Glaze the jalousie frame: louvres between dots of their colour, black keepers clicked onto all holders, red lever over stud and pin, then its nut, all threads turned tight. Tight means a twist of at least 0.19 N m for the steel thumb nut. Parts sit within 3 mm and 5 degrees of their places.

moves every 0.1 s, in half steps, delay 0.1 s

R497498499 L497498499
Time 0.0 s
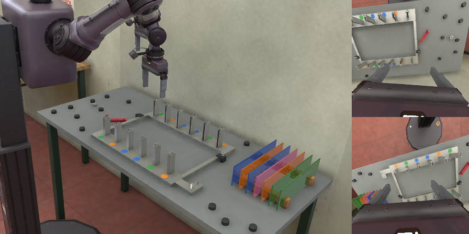C526 R482638589500600500442500582110e474539520 L467630682500600500442500582110e393544688

R497492499 L497494499
R497480499e502482506 L496480501e503484498
R497464499e502464506 L496462501e503466498
R496452501e502456506 L496452501e505460497
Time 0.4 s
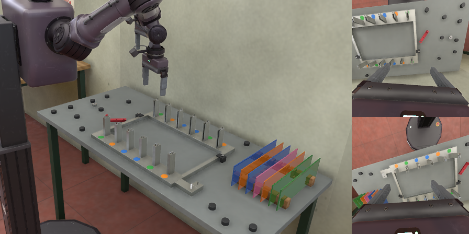C526 R483635589500600500442500582110e474537519 L467626682500600500442500582110e393543688

R496452501e501458504 L494454499e505462497
R497458499e502460506 L497460499e506464498
R497472499e507464510 L497472499e507468500
hold
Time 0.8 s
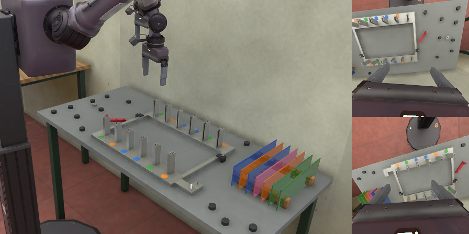C526 R482625589500600500442500582110e473528519 L467617682500600500442500582110e393533688

hold
hold
hold
hold
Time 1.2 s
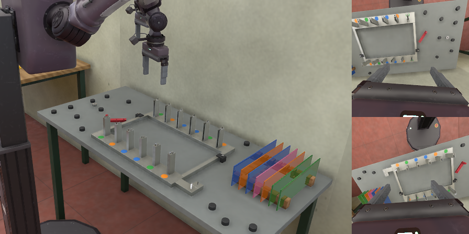C526 R482625589500600500442500582110e474526520 L467616682500600500442500582110e393531688

B501499501
B506496508
B514490519
B523483531
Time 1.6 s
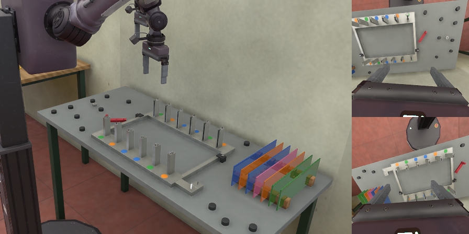C526 R483624590500600500441500581110e475526520 L466616683500600500441500581110e393531688

B531478540
R507502500 B537474548
B541471554
B544470558
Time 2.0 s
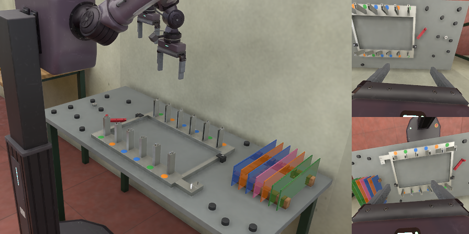C526 R500625606500600500431500572110e498526534 L471617696500600500431500572110e397531690

B545470559
B544470557
B540472553
B535476547
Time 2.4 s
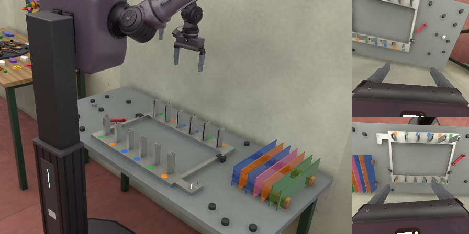C526 R517625629500600500419500559110e528526558 L473616713500600500419500559110e400531694

B529480539
B521485529
B513491518
hold
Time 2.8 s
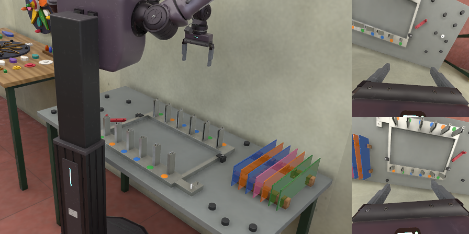C526 R526625646499600500413500550110e546526578 L472617724500600500413500549110e401531697

hold
hold
hold
hold
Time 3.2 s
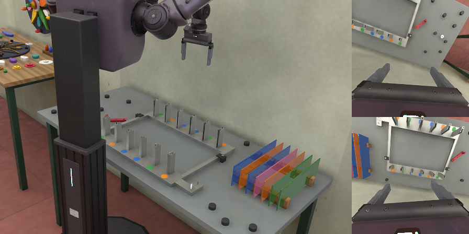C526 R524624645500600500413500549110e547526579 L471616723500600500413500549110e401531698

hold
hold
L496498498
hold
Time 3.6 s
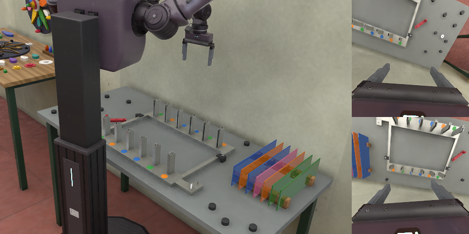C526 R526625646500600500413500549110e547526580 L472617724500600500413500549110e402531698

hold
hold
R500498500
R506498501500498500500
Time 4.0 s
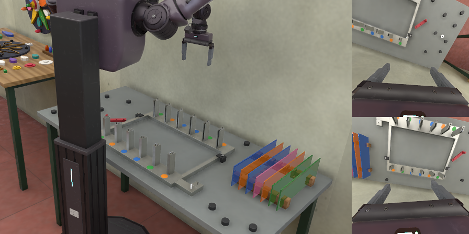C526 R525625646500600500413500549110e547526580 L471616724500600500413500549110e402531698

R510496501502496499500
R516494499502494496500
R522492497502492496500
R528490498502492496500
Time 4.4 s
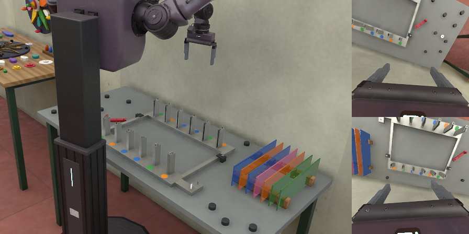C526 R529624646501600501411501546110e547526579 L472616724500600500413500549110e402531698

R535488499502490496500e494492492
R540486500504486495500e492490488
R547484498503484493500e494494487
R552484495503484493500e495496484
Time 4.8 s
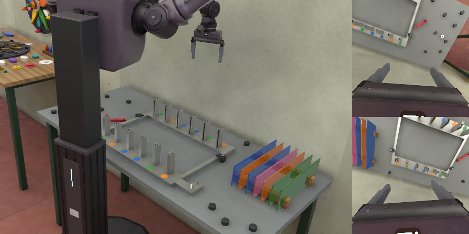C526 R537622646504600503407502537110e546525575 L471616724500600500413500549110e402531698

R557482491503482493500e494496480
R562480488503480491500e494496480
R564480484503480491500e495496477
R568478479502478492500
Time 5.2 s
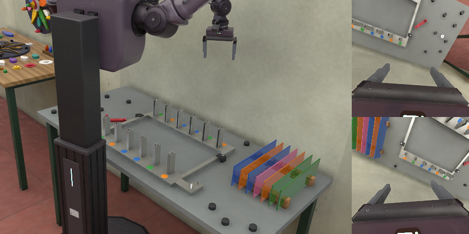C526 R551618644509599507403507524110e545525569 L472616724500600500413500549110e402531698

R570478475501476490500
R572478472501474490500
R574478463500474488500
R575480458500472488500
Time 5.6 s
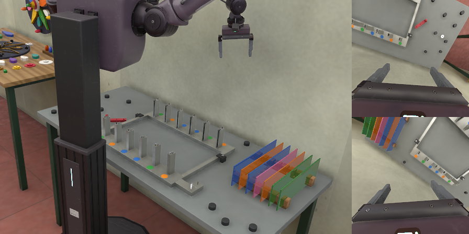C526 R568614639513599510401513505110e544525561 L472616724500600500413500549110e402531698

R575482453498470489500
R570484447495468489500
R569488440495468489500
R566492437494468492500e495514470
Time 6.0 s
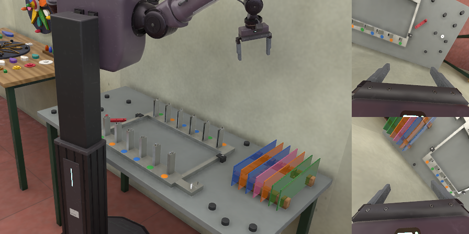C526 R584610628518598512404520482110e542527553 L472616724500600500413500549110e402531698

R564496434493466490500e497518471
R561500429492464491500e498520472
R554506426490462492500e498522472
R548512423491462494500e498524475
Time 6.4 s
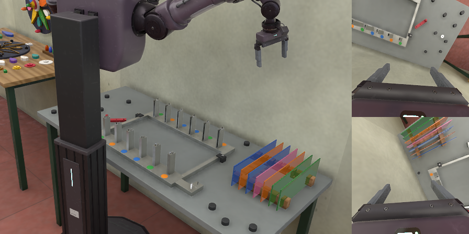C526 R599610613521597512413524456110e541531545 L472616724500600500413500549110e402531698

R543516424491462494500e500526474
R536520424489460495500e502530477
R531526424488458496500e503530479
R527532425488458496500e504534481
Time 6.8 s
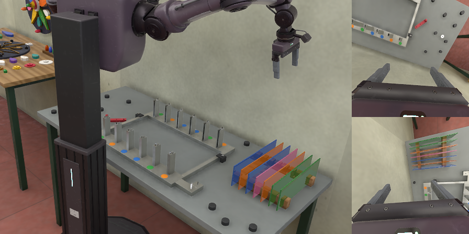C526 R609615596521597512431523431110e539537538 L472616724500600500413500549110e402531698

R522534428489458498500e503532483
R515538432490456499500e506534487
R512540435490456499500e507534488
R507540438488456500500e509536492
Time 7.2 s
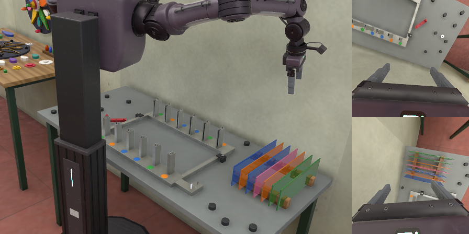C526 R614623580518598511458517411110e539544533 L472616724500600500413500549110e402531698

R503542443488456500500e507534493
R501544447490456499500e508532494
R499542451491456501500e507530496
R496540454491456504500e510532501
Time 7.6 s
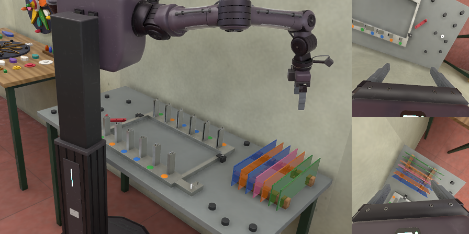C526 R615633568514599508490510401110e540550530 L472616724500600500413500549110e402531698

R494540458491458504500e511532502
R493538464492460503500e507528500
R491536465492460503500e509526503
R491534468495462503500e511526505
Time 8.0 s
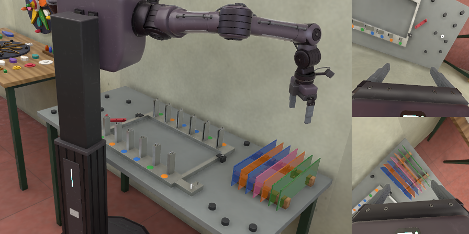C526 R615643559509599505522503402110e541556530 L472616724500600500413500549110e402531698

R491530472495464503500e508520504
R491528475495466503500e510518508
R492526477495468503500e510520508
R491522479495472503500e511520509
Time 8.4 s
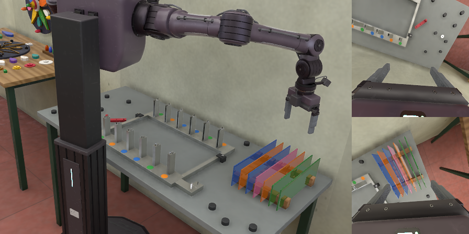C526 R614650553504600503547501412110e542560530 L471616724500600500413500549110e402531698

R491518482497474502500e506512506
R493514486497476502500e507508507
R493512486497480502500e507510507
R493510490498482501500e506510506
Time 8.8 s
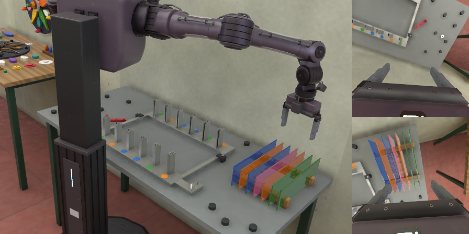C526 R613654550501600501564500423110e542563530 L472616724500600500413500549110e402531698

R494508492498486501500e507510507
R496506493498490501500e508508509
R497504495498492501500e507508507
R495500496
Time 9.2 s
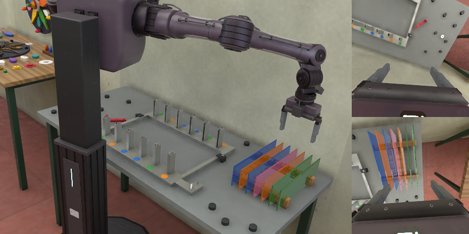C526 R612657548500600500571500430110e543565531 L472616724500600500413500549110e402531698

hold
R496498498
hold
hold
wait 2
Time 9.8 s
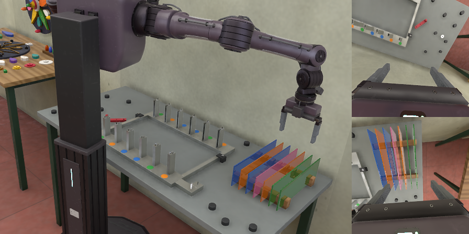C526 R612657548500600500572500430110e543565531 L472616724500600500413500549110e402531698

R494496499
hold
R494496499
hold
hold
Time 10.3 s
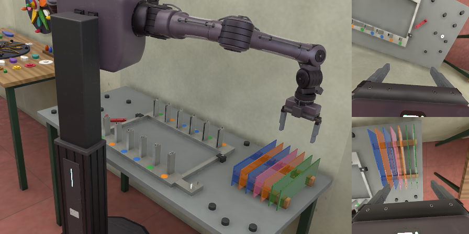C526 R612656547500600500572500430110e543565530 L471616724500600500413500549110e402531698

hold
R507508510500500500460
R516518521502500499460
R524526530502500499460
R529528533
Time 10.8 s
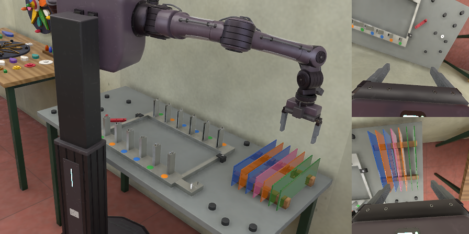C526 R614659550500600500572500430110e545566533 L471616724500600500413500549110e402531698

R523522528
R513512516500500500460
R502502503500500500460
R497498499500500500460
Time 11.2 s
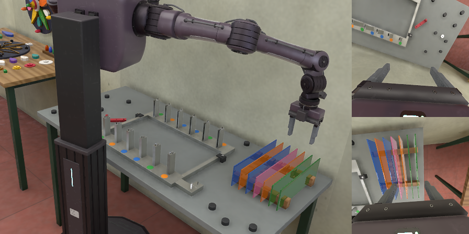C526 R619664556500600500572500430068e550569541 L472616724500600500413500549110e402531698

R494496499500500500468
hold
hold
hold
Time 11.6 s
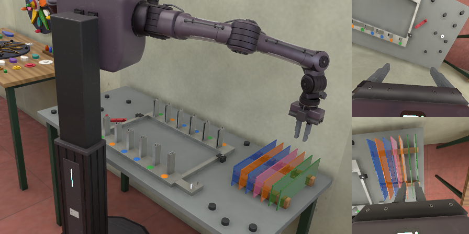C526 R619664556499600500572501430022e551569541 L471616724500600500413500549110e402531698

hold
hold
hold
hold
R497498499
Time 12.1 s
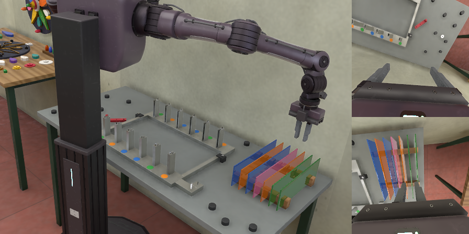C526 R619664556499600500572501430022e551569541 L471616724500600500413500549110e402531698

hold
hold
hold
R496520498
R497548499
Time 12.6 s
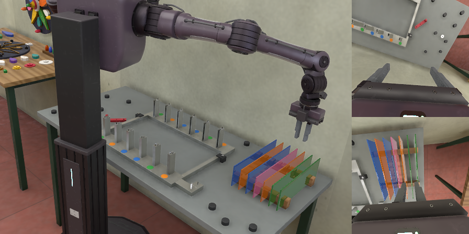C526 R619664556499600500572501430022e551569541 L472616724500600500413500549110e402531698

R498578501
R498598501
R499604498501500497500
R499600498
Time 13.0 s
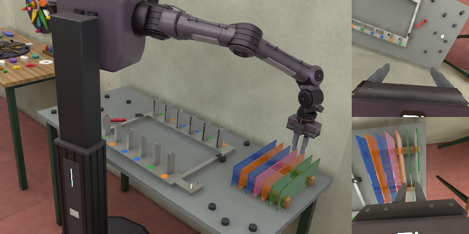C526 R620680556499600500572501430022e554574548 L471616724500600500413500549110e402531698

R496586498
R496568501
R497546499
R497528499
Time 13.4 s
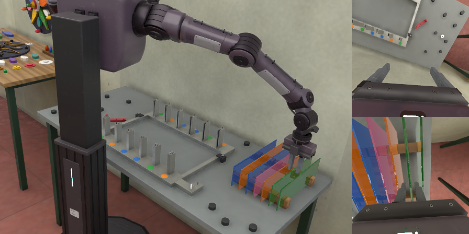C526 R620700556500600500572500430022e556585557 L472616724500600500413500549110e402531698

R496510498
hold
hold
R497496499500500500478
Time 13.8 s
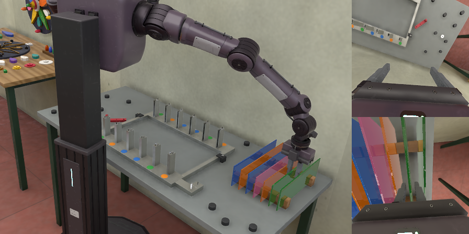C526 R620704556500600500572500430022e556588559 L472616724500600500413500549110e402531698

hold
hold
hold
hold
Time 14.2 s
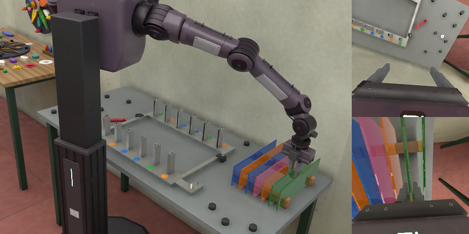C526 R620704556500600500572500430008e556588559 L472616724500600500413500549110e402531698

hold
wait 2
R494484499 L479510497
R496466501 L457522497
R496440498 L432534495
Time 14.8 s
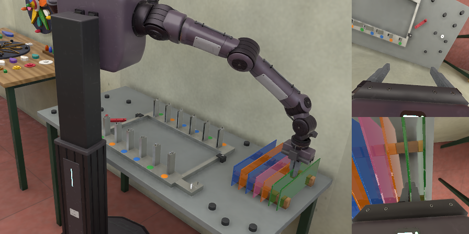C526 R620704556500600500572500430004e556587559 L470617724500600500413500549110e400531698

R494422499 L412544493
R491406501 L405550493500502500500e426518511
R486402507 L406550492e431518505
R472418519 L409550493e430522503
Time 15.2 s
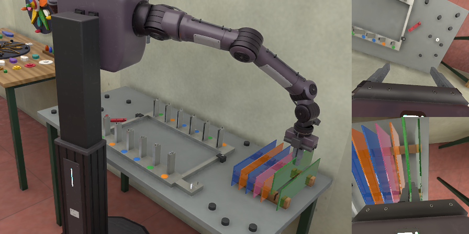C526 R619688556500600500572500430004e555576550 L453627723500600500413500550110e384535701

R454438533 L409550493
R434462548 L407550494e422542499
R420480560 L407550494500502500500e422548494
R411486566e480494470 L406552495e426542486
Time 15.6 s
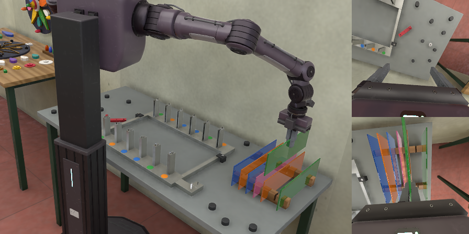C526 R610675563500600500572500430004e549568538 L434638721500600500413500550110e367542701

R409488569 L406552492e427546481
R408492568 L409550493e426552475
R409492565 L411548492500502500500e429556468
R411492566 L421542492e440550468
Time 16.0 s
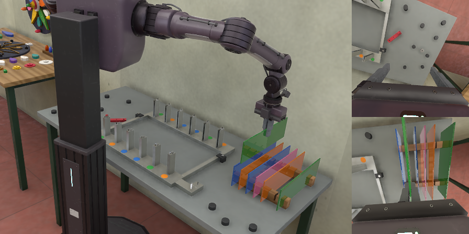C526 R591673578501600500572500430004e544566532 L414650720500600500414500551110e349553697

R410492567 L433536494e454542470
R410492567 L453526498e468530478
R411492568 L470514498e484518487
R411490568 L487506499
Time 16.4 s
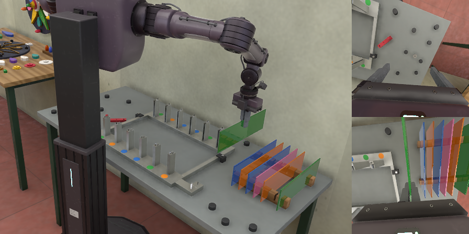C526 R571671593501600500572500430004e545567533 L399658719500600500414500551110e337563690

R413492567
R411494566 L499498498
R410494567
R409496565
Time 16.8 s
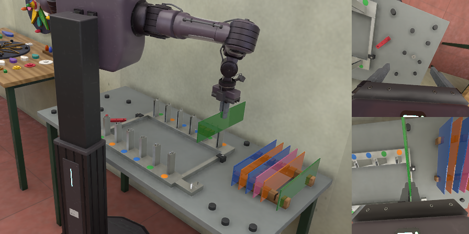C526 R552670609500600500572500430004e551570541 L398659719500600500414500551110e336564689

R409496565
R410496564
R411498566e525528611
R408498563e517526620
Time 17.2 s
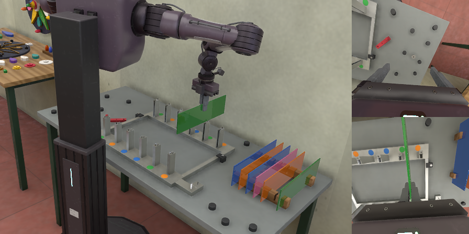C526 R532670623500600500572500430004e558576559 L398659719500600500414500551110e336564689

R405496560e507520627
R403498557e497504634
R405498556e485484641
R404496554e470470644
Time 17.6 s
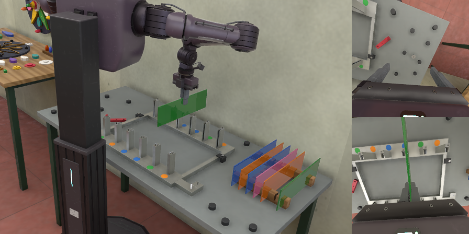C526 R512670638500600500572500430004e560579587 L398659720500600500414500551110e336564689

R401496553e452464645
R403496552e438470632
R405498553e434490611
R403498552501498502500e426492599
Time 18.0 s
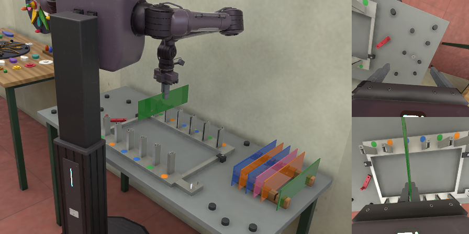C526 R491670650501600500572499430004e550573618 L398659720500600500414500551110e336564688

R403496552e418490590
R405496553e415496578
R409500551e418508564
R422508542e425516550 Le506500506
